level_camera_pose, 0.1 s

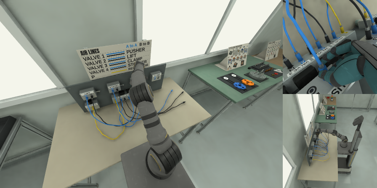R -50 536 631, 22 82 53, -79 47 -39, 6, tips 16 31 103, 27 49 105, 1 49 105. Base. Camera 759, 0 72 70, 100 0 0
R488634408522582553421547461006t500500500i500500500m500500500 B500500500

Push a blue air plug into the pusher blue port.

R488634408524582553420547463000t501526487i491485494m503486492
